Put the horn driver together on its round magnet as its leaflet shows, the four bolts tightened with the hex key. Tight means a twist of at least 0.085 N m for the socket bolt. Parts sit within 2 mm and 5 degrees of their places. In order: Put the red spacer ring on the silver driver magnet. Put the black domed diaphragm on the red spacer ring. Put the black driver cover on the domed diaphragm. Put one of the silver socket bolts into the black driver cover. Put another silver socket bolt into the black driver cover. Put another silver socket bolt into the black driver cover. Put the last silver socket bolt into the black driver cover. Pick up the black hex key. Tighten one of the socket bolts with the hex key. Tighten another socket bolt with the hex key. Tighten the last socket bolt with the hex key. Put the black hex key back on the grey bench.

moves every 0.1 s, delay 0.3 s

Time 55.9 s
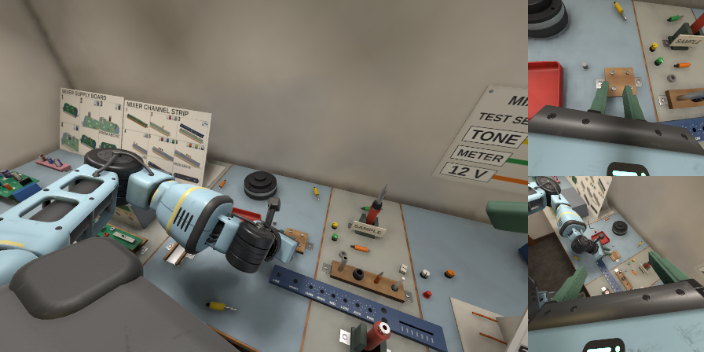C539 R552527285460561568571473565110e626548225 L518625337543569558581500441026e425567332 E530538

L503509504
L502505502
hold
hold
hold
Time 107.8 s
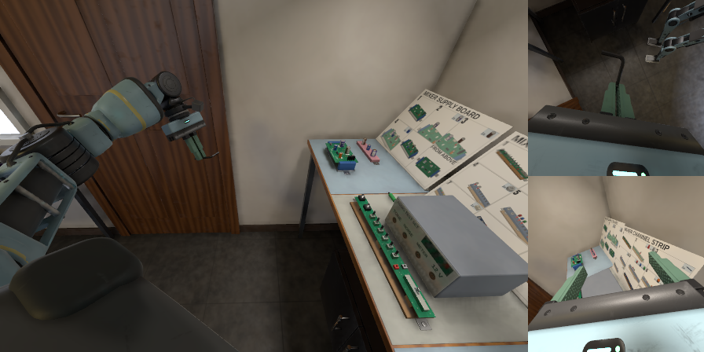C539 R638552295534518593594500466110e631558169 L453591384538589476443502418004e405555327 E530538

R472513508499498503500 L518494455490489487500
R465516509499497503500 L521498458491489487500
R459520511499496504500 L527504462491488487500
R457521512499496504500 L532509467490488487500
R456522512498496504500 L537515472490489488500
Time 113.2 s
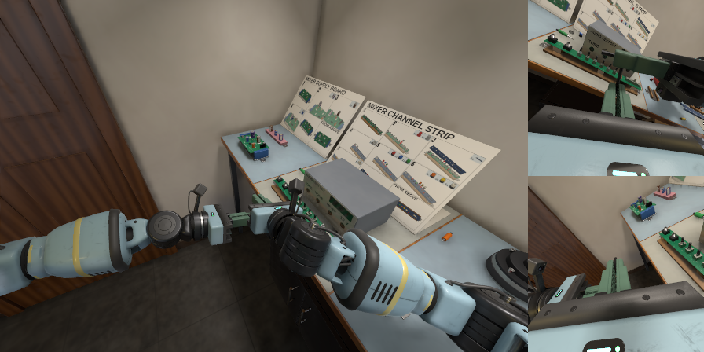C540 R485598346452531582587525542004e586599283 L488608338588521542547469418004e379579271 E501539

E414503
E448501
hold
hold
hold
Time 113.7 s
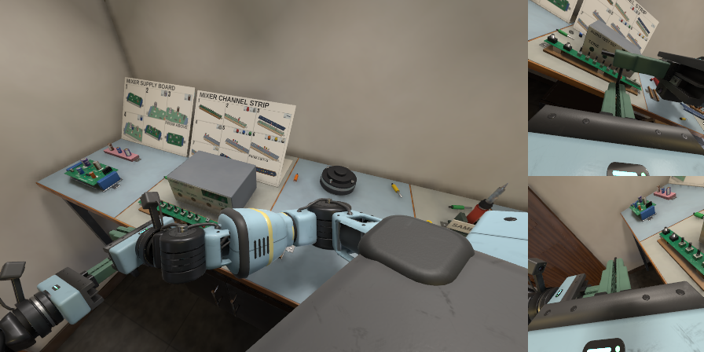C541 R417597312412531535543525586004e535598323 L424608308544521587588469463004e378579188 E463540

hold
hold
hold
L500500500500500500521
hold
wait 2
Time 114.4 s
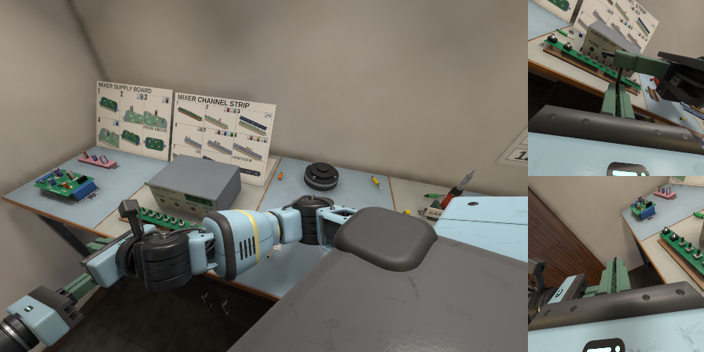C541 R413597307410531530539525589004e530598325 L420608304539521589590469468004e381579181 E460540

L499500499
L497498494
L495497488
L493496483
R501500501500501500500 L492496481
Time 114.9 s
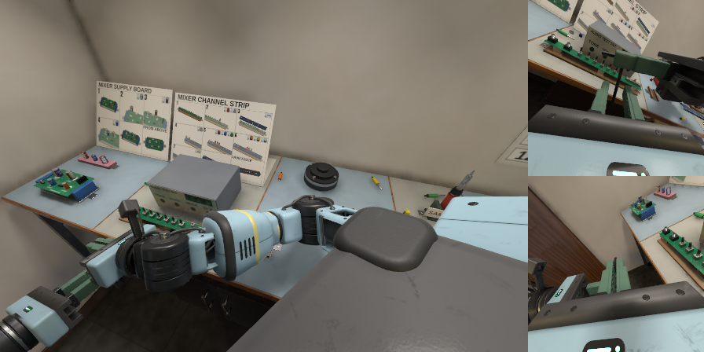C541 R413597307410531530539525589004e530598325 L420607303539521589590469468025e381579181 E460540

R508500506499502498500 L493496483
R518501512497503496500 L495497488501501503500
R528501519495504495500 L498498495508505519500
R536501524493505493500 L500500499516510537500
R541501527492506491500 L500501500520512545500
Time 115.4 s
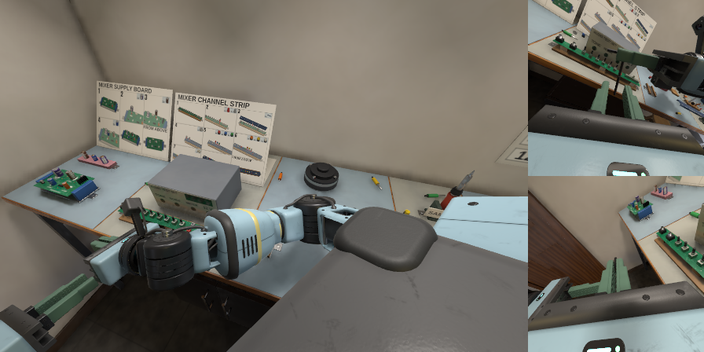C541 R415597309411533532541525588004e531598326 L416605295539522589590470468025e381578172 E460540

R544501529492506491500 L500500500520512547500
R545501530492506490500 L500500500520511547500
R545501529492507490500 L501500501521512546500e506511499
R545501528492507490500 L501501501520512546500
R545501529491507490500 L500500500520512546500
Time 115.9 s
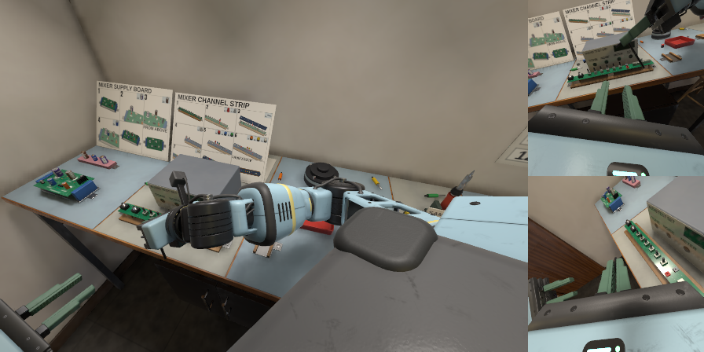C541 R437598323421550535553530579004e547592333 L416605294539522589576547455025e384583169 E460540

R546501529491507490500 L500500500520512546500
R546501529492506491500 L500500500521512547500
R546501529492506491500 L501500500521512547500
R546501529492507490500 L500500500520511546500
R545501528492507490500 L500500500520511546500
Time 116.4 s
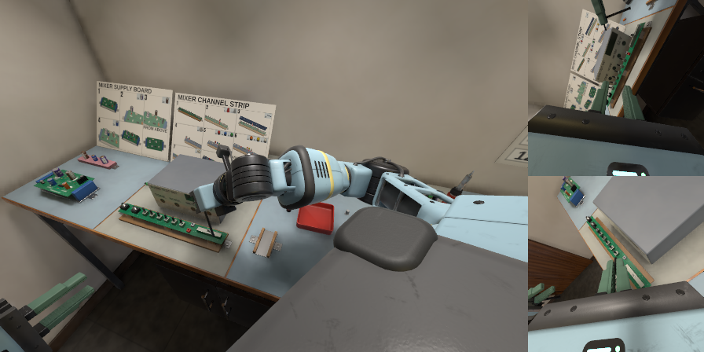C541 R462599339437569534569530566004e568582338 L415605294540522589498597477025e387590168 E460540

R546500528492507490500 L500500500521512547500e504506500
R546500528492506490500 L500500500521512547500
R546500529491506490500 L500500501520512547500
R547501528491507490500 L501501500520512547500
R547500528492507490500 L500499500521512547500
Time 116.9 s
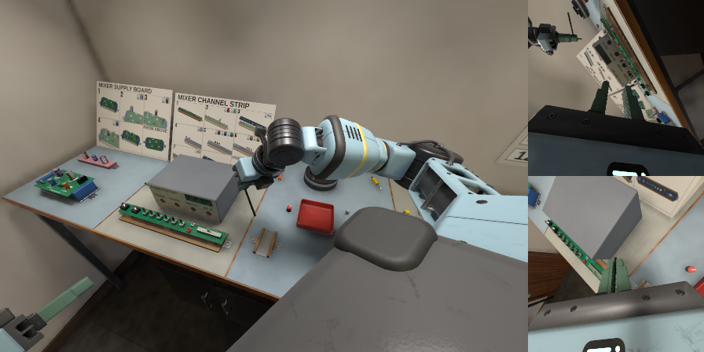C541 R487599355454584529581526552004e587570337 L415605294539521589422559520025e390596167 E460540

R547500528492507490500 L500500500521512547500
R543500525492506491500 L500500500519511544500e502503500
R526500516495504494500 L500501500512506527500
R509499505
L500500500500500501500
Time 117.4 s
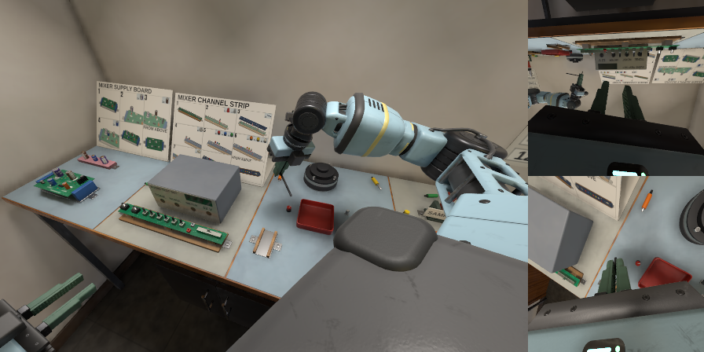C541 R513599371474595519591518538004e598562333 L416605294540521589417468545025e393600168 E460540

R499500500501500500500
L500500500
R503501502499500500500 L500500500502501503500
R520500512496503496500 L500500500509505520500
R538499522494506492500 L500500500516510537500
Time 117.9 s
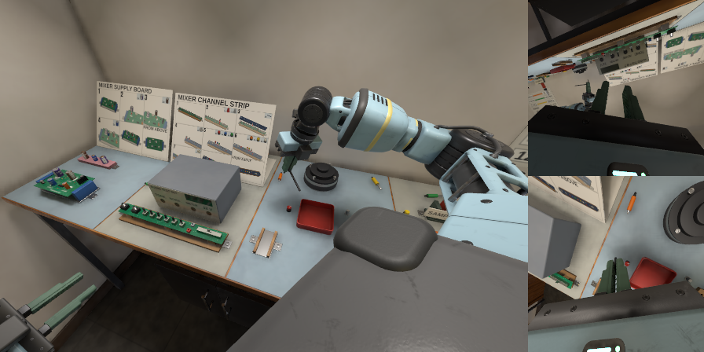C541 R517599373477596517592516535004e599561332 L416605294539522589425451545025e393600168 E460540

R546498527492507491500 L500500500520512545500
R546499526492506491500 L500500500520511546500e502503500
R541500523493506491500 L500500500521511547500
R535499520494505492500 L500499500521512547500
R526499515495504494500 L500501500520512547500
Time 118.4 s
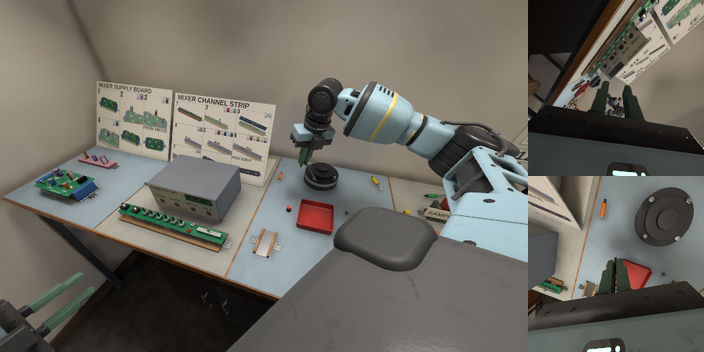C541 R533599383489599508596509526004e600559332 L415606294540522589470411535025e395602168 E460540

R518500510497506496500 L499499500519511545500
R508500505499523498500 L494492497511506530500
R502500502500543499500 L487484493503500516500e489483492
R500500500501552499500 L479475489499497512500
R500500500501553500500 L473468486498495513500
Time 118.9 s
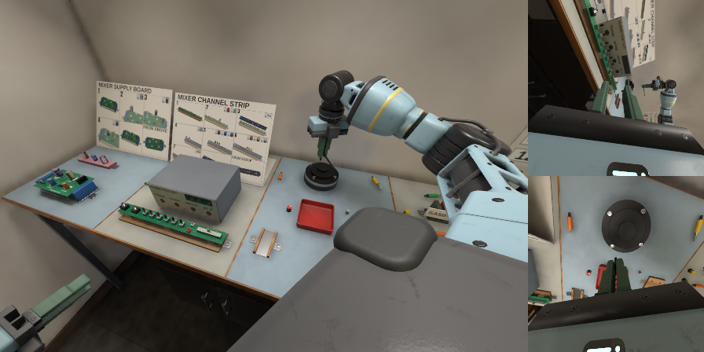C541 R548598391500600499599500512004e598559333 L415605293539522589553415498025e396603168 E460540

R499500500501553500500 L469463484498494515500
R499500500500553500500 L468462483498494516500
R500500500500553500500e501497500 L466463483498494517500
R500501500501549500500 L465467482498494517500
R500507500501531501500 L465473482497494517500
